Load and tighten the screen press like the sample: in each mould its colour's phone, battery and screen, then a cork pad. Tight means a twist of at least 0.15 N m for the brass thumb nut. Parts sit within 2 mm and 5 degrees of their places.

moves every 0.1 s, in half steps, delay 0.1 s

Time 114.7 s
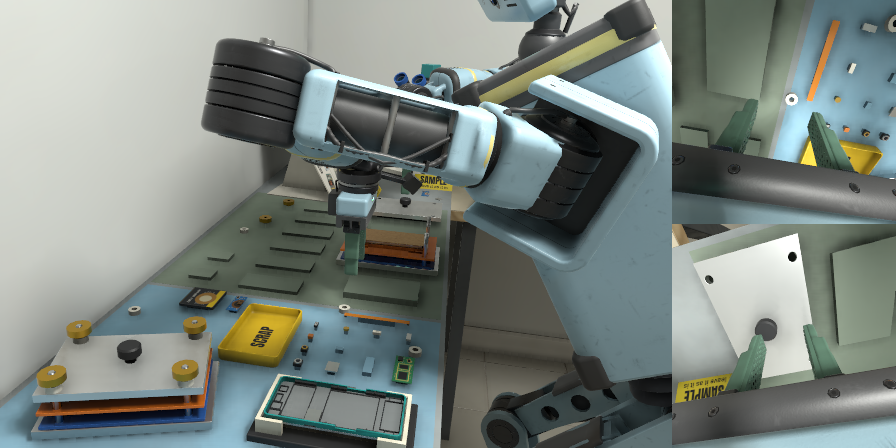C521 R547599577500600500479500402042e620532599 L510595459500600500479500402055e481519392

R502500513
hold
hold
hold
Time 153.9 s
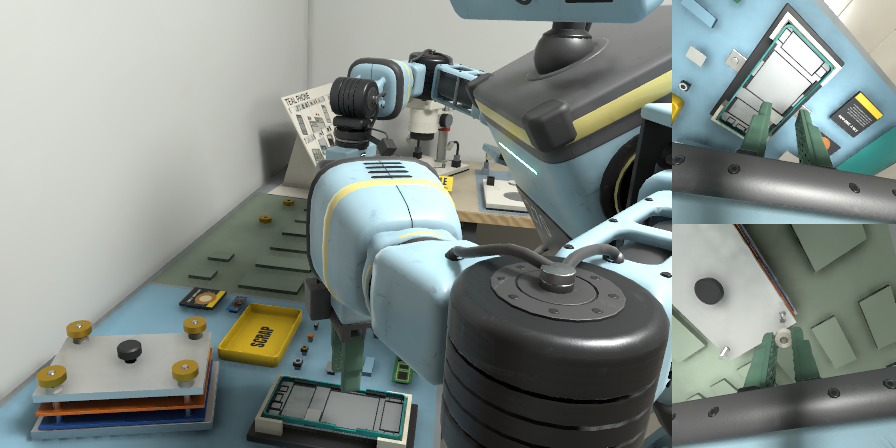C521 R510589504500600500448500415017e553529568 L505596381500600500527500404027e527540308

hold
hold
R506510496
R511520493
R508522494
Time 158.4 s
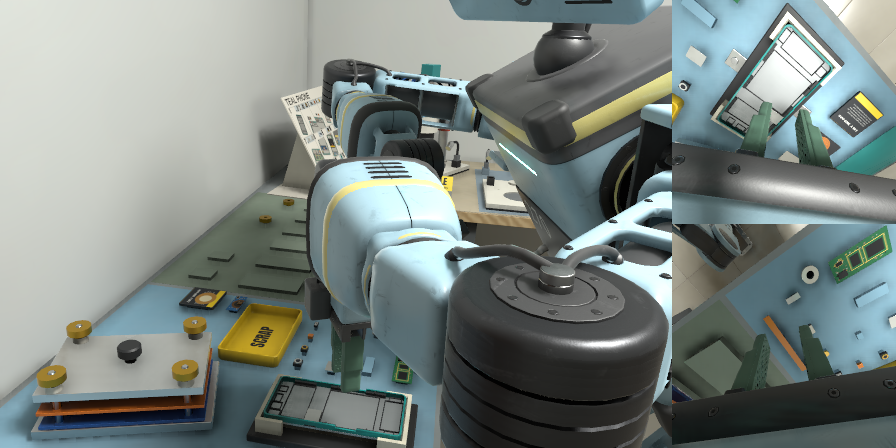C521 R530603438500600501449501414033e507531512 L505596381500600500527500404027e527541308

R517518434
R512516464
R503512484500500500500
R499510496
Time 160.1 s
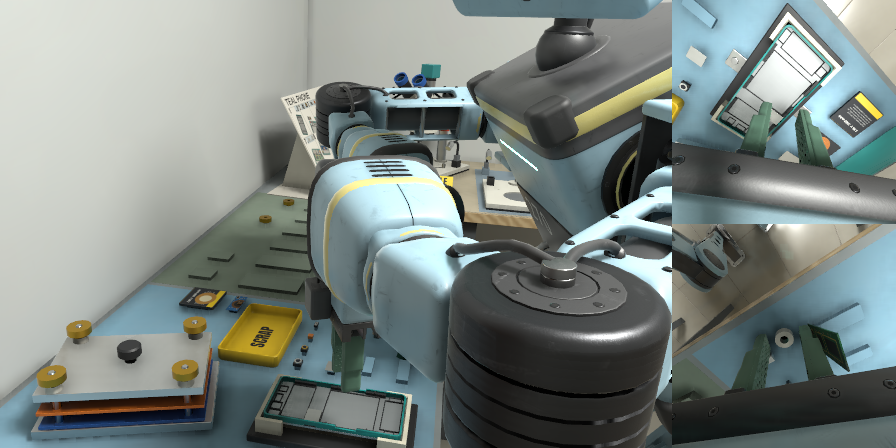C521 R534616426500600500450500414033e505540494 L505596381500600500527500404027e527540308

hold
hold
hold
hold
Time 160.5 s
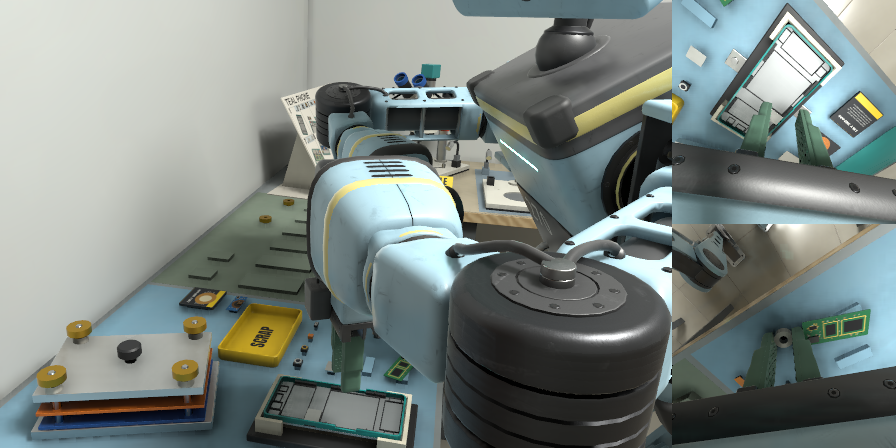C521 R534616426500600500450500414018e505540494 L505596381500600500527500404027e527540308

hold
R499468504
R496438513
R483438539e502452551
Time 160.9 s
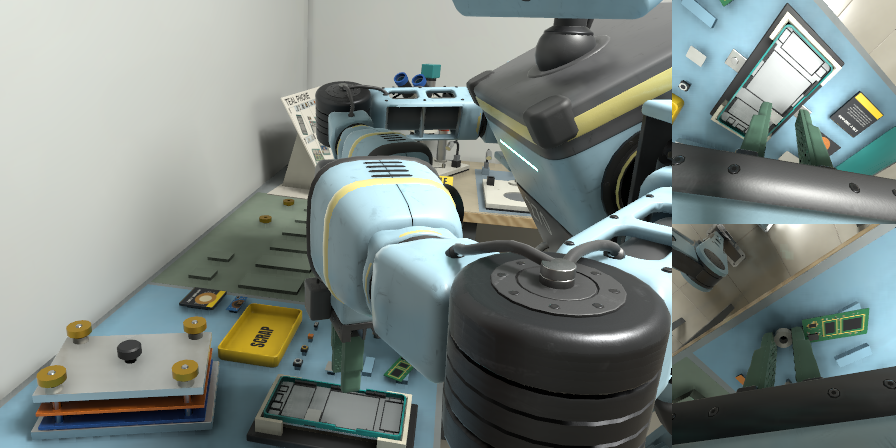C521 R533613426500600500450500414018e505539495 L505596381500600500527500404027e527540308

R471454564e509460576
R460466582e517470602
R457474591
R460478596
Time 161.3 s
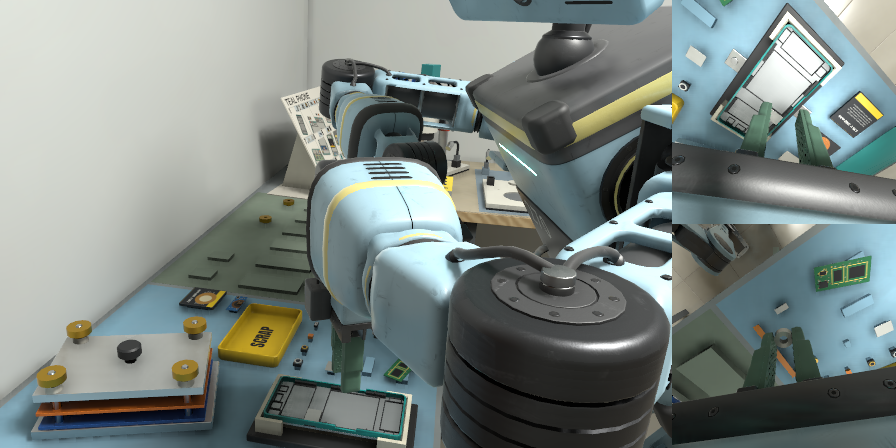C521 R527602438500600500450500414018e507530511 L505596381500600500527500404027e527540308

R463478599
R467478601
R471478602500502500500e565488603 Le501500498
R477476602e574486596
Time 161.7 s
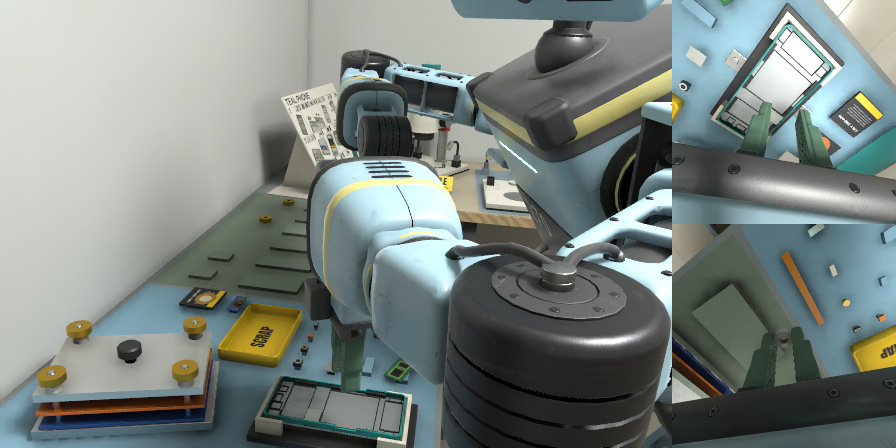C521 R519597460500600500450500414018e517528536 L505596381500600500527500404027e527540308

R481476603
R481478603
R481478601
R486482588
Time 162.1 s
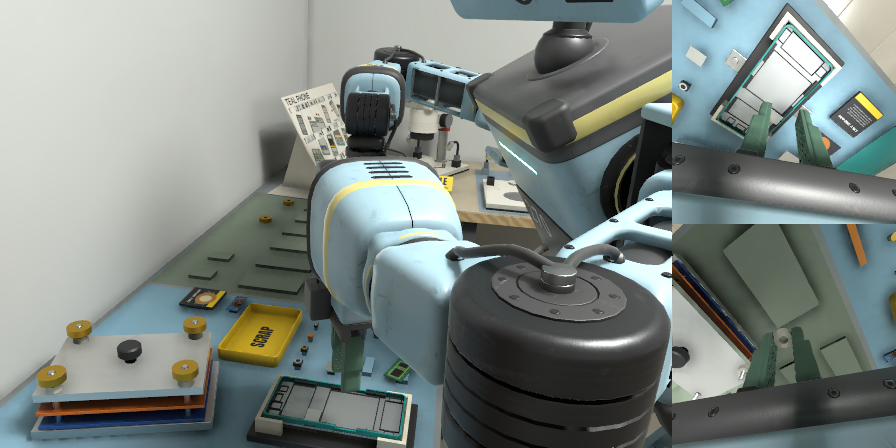C521 R514592483499600499449499414018e535527557 L505596381500600500527500404027e527540308

R491488577501500498500
R500494584e575510541
R506498597e591516545
R510502604e598522541
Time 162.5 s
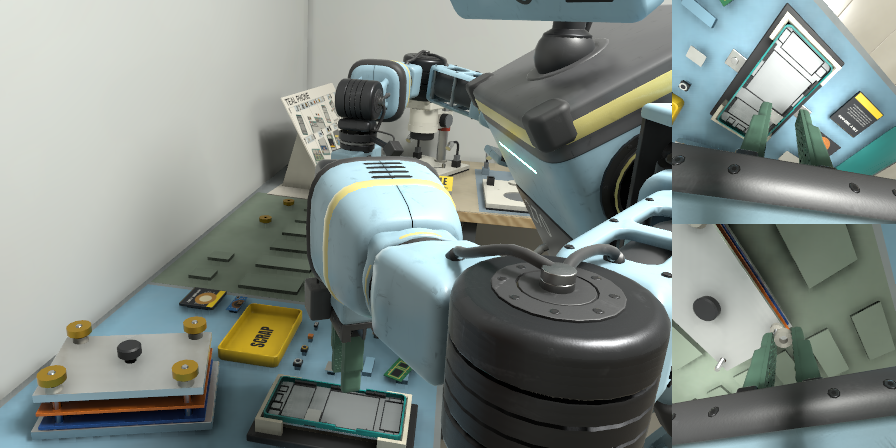C521 R513589502500600499449500414018e552529568 L505596381500600500527500404027e527540308

R509502602
R507500587
R506500565
R504500539
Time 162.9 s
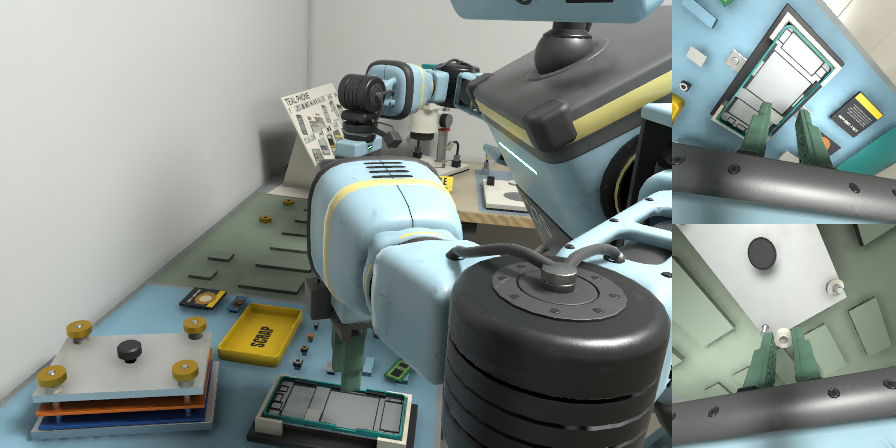C521 R514589523500600499449499414018e572535575 L505596381500600500527500404027e527541308

R501500517
hold
R499500502500502500500
hold
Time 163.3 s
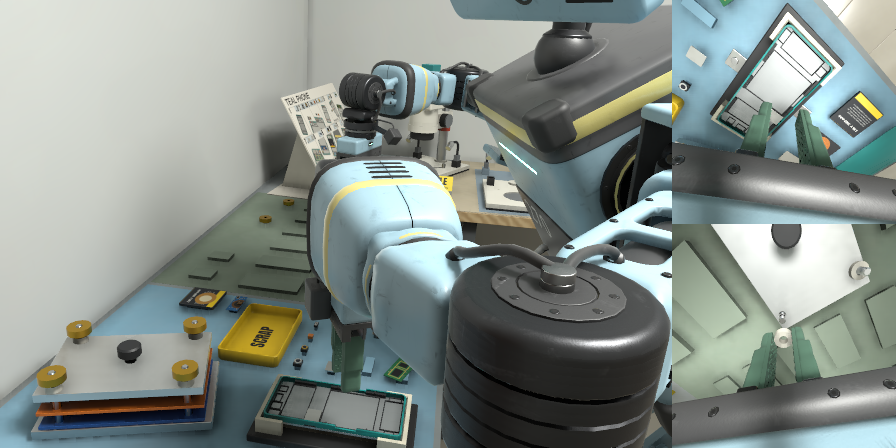C521 R515589529500600500449500414018e576536576 L505596381500600500527500404027e527541308

hold
hold
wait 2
R506510496
R511520491
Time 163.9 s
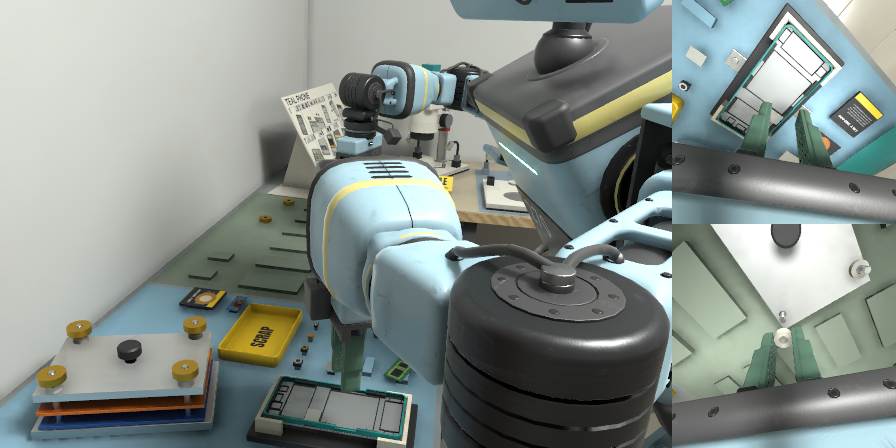C521 R515589529500600500448500414018e576536576 L505596381500600500527500404027e527541308

R509520492
R503518497
R502518501
R500516500
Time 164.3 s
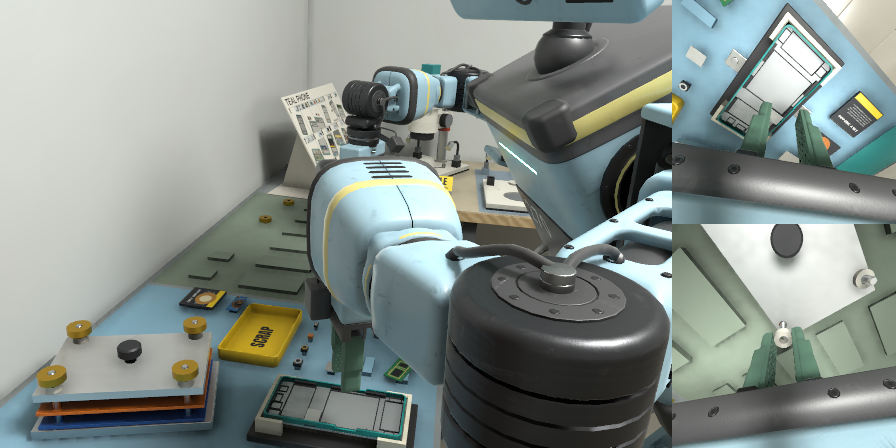C521 R517593527500600500448500414018e576537576 L505596381500600500527500404027e527541308

R500508500
hold
hold
hold
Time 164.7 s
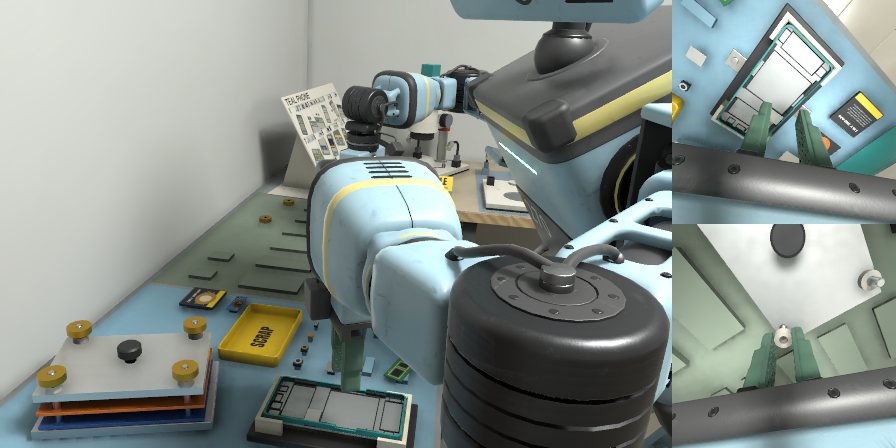C521 R517595528500600500448500414018e576537576 L505596381500600500527500404027e527541308

R500516500
R500530500
R498528499
R500516500
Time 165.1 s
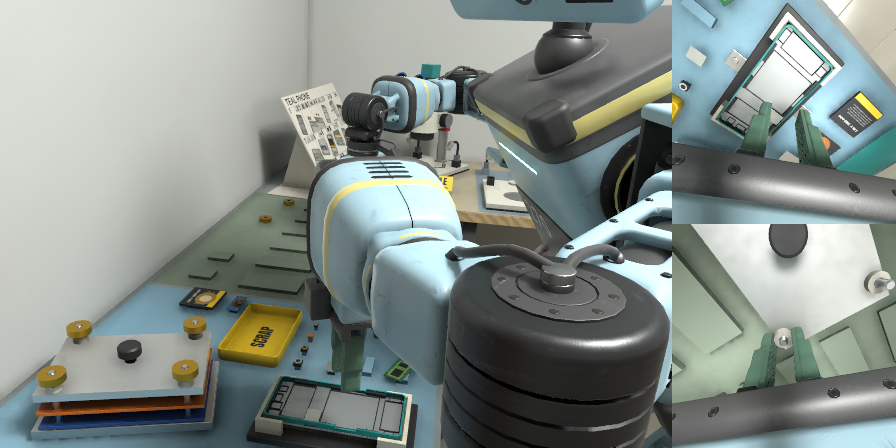C521 R517600527500600500448500414018e576538576 L505596381500600500527500404027e527541308

R500508500
hold
hold
R500500500500500500510
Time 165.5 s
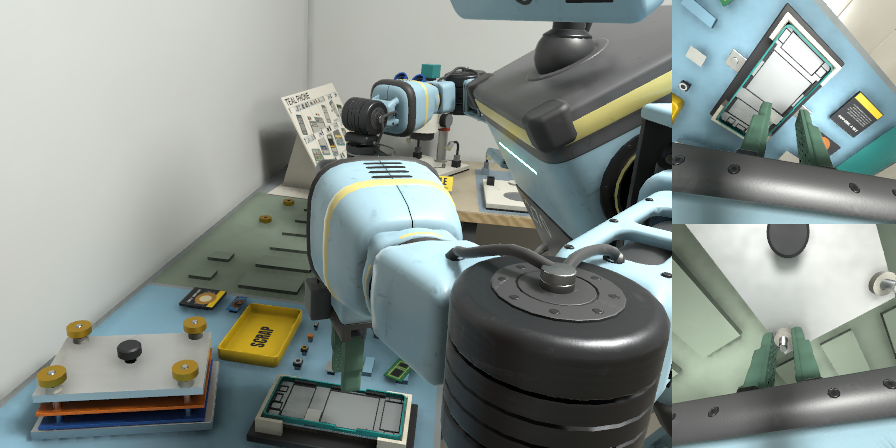C521 R517601527500600500448500414018e576538576 L505596381500600500527500404027e527541308

R500500500500500500509
hold
hold
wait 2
R497468503
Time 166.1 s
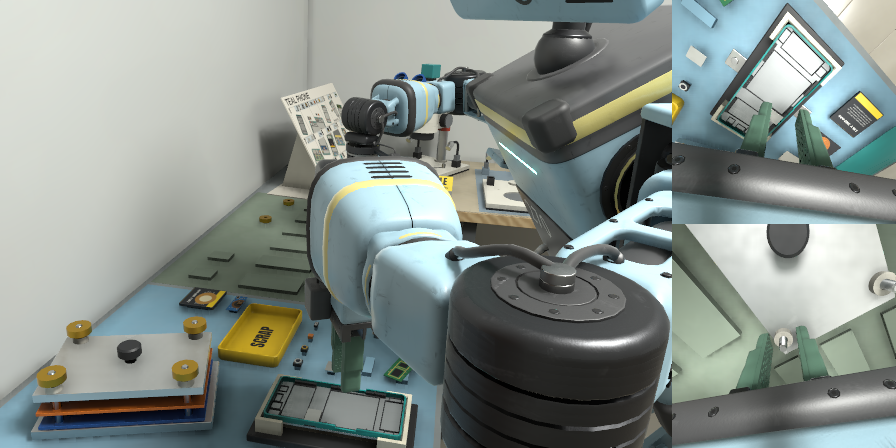C521 R517601527500600500448500414027e576538576 L505596381500600500527500404027e527541308

R489442507500500500517
R469454517
R448482529500502500500
R429506544500504500500
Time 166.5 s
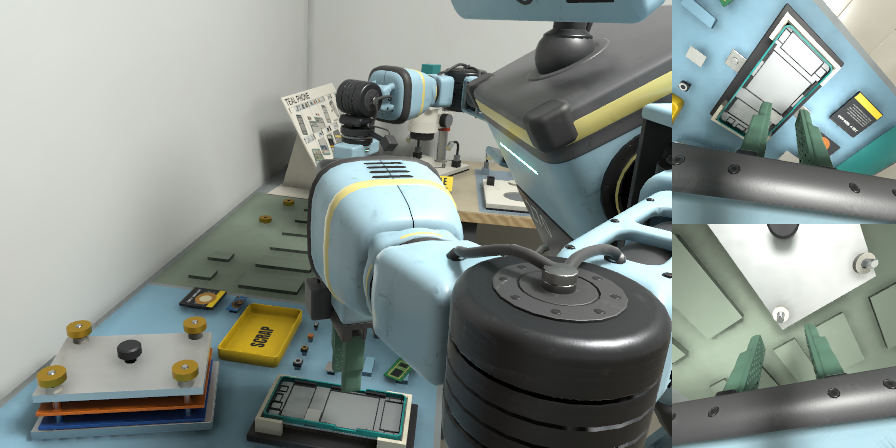C521 R512592530500600500448500415044e575536576 L505596381500600500527500404027e527541308

R415520552500504500500e451488488 Le500502500
R410526555500504500500e444486486
R409526554
R409528554502504501500
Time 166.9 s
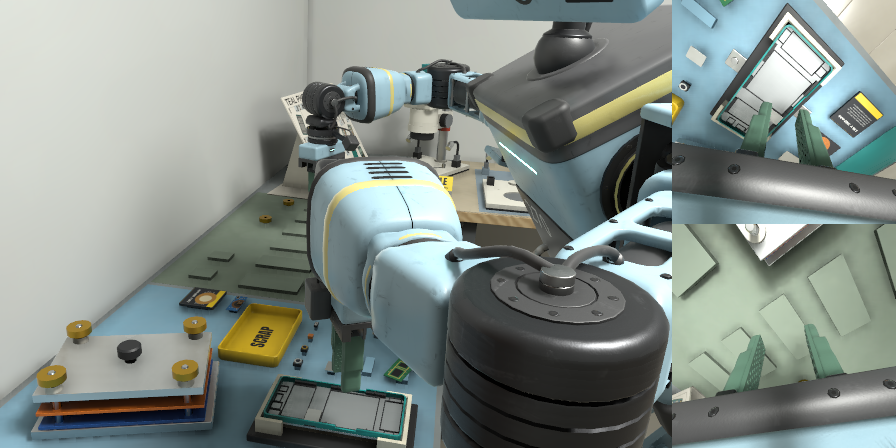C521 R494597542501600499446500416044e565534573 L505596381500600500527500404027e527541308

R409528554501504503500
R409528554501504503500
R411528553
R424522545501502503500e432504463
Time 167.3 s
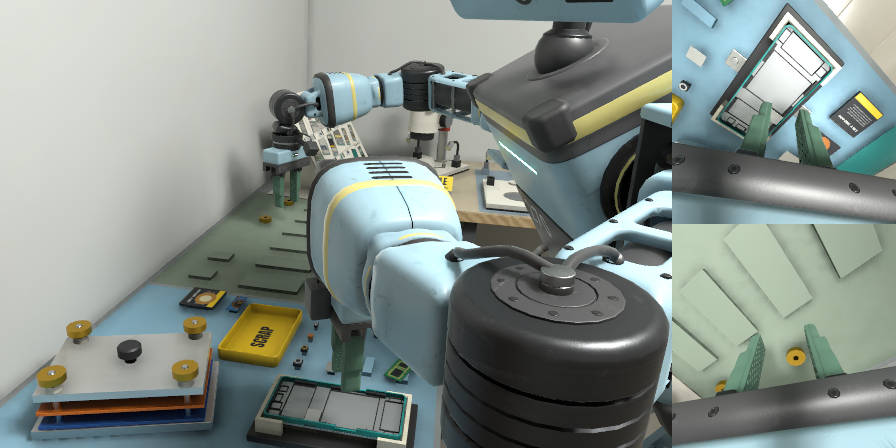C521 R474603554501600500443500418044e550535568 L505596381500600500527500404027e527541308

R443518534499504502500
R466510520
R484504510
hold
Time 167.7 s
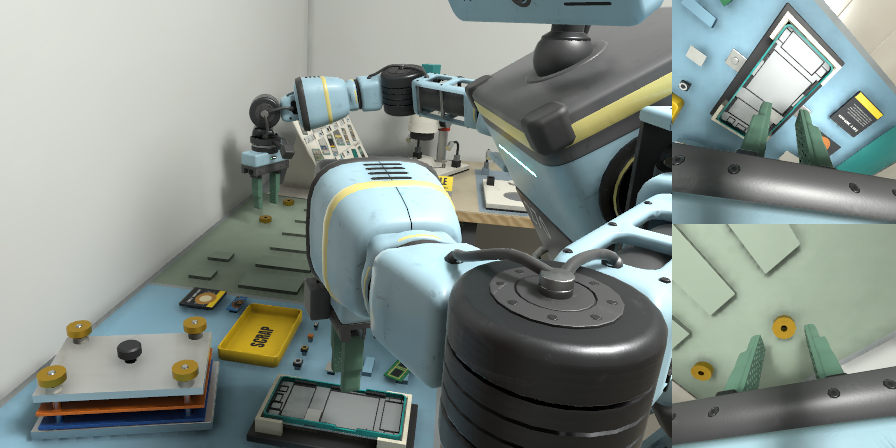C521 R463606560500600499442500419044e539536561 L505596381500600500527500404027e527541308

hold
hold
hold
R500520500
R500536500
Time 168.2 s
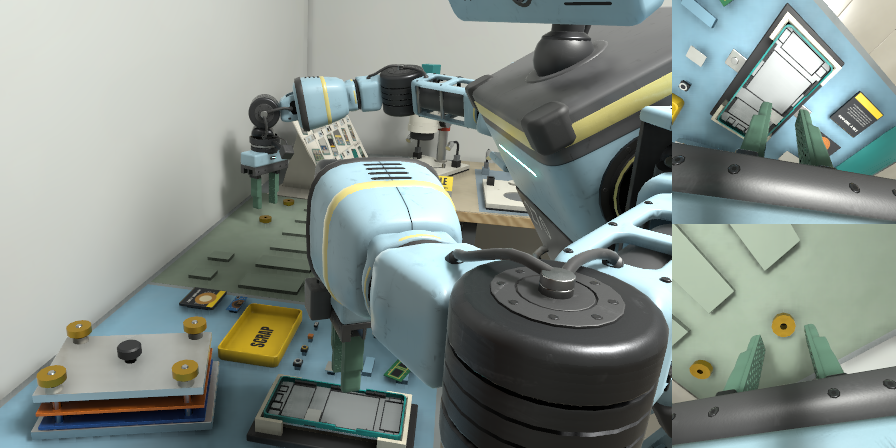C521 R463606560500600500442500419044e538536560 L505596381500600500527500404027e527541308

R500540500
R500532500
R500524500
R500514500
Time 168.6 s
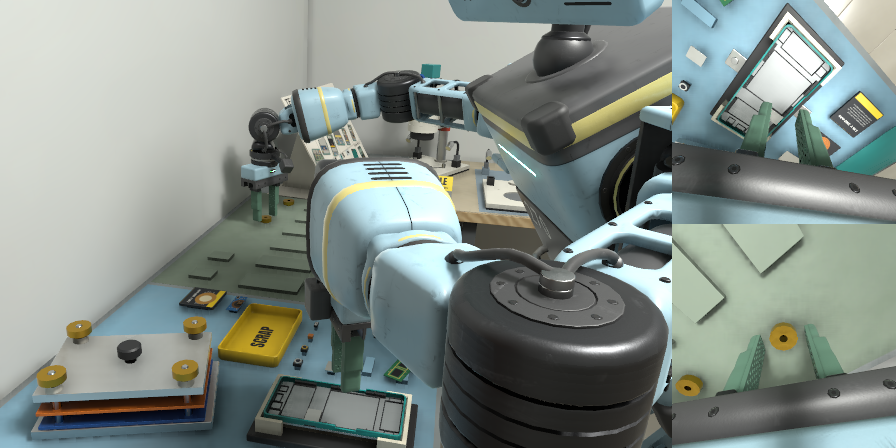C521 R463614560500600500442500419044e537539560 L505596381500600500527500404027e527541308

hold
hold
R500500500502500501477
hold
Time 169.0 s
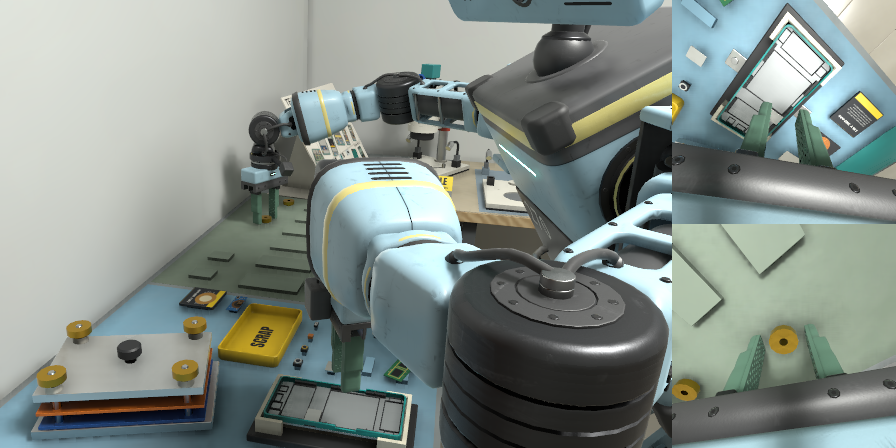C521 R463616560500600500442500419044e537540559 L505596381500600500527500404027e527541308

R500500500500500500500
hold
hold
hold
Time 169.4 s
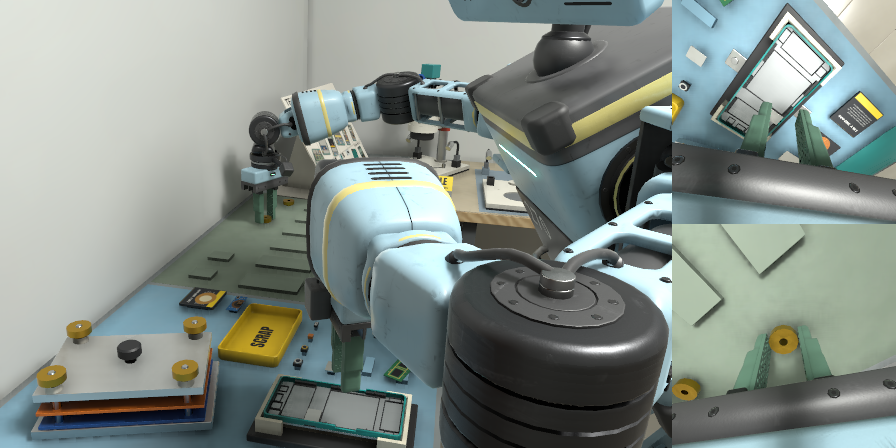C521 R463616560500600500442500419027e537540559 L505596381500600500527500404027e527541308

hold
hold
R504468495
R511438487500496500500
R527436469500480500500
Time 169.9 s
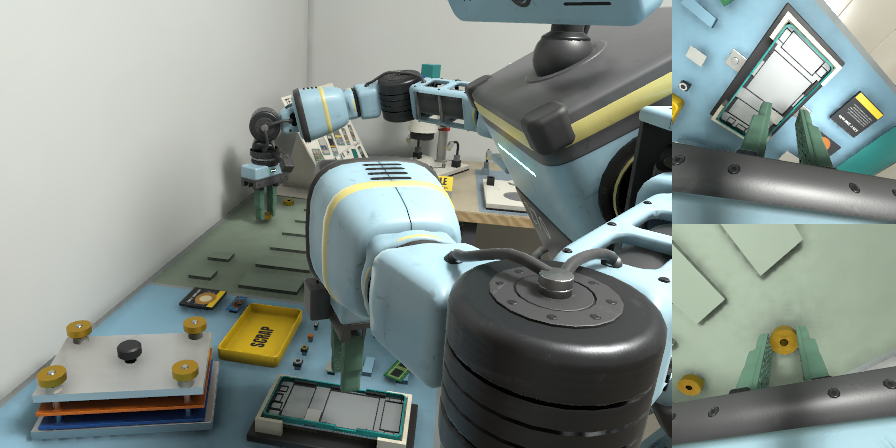C521 R463611559499600500442500419027e538539560 L505596381500600500527500404027e527541308

R545452447501460498500
R556464432501450498500
R561472423500446500500e541482524
R566476421498444499500
